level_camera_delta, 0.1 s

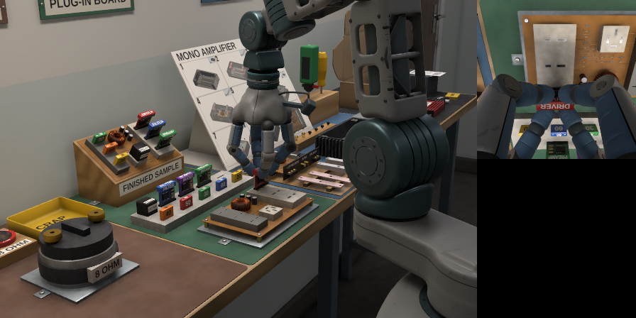R 35 372 1060, -3 100 0, -98 -3 -18, 14, tips 0 -17 154, 16 0 155, 0 17 155, -17 0 154. Base. Camera 450, -1 32 95, 100 2 0

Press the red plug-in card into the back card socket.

R500511500500500500486t500525483i460500466m500460466r540500467 B500500500
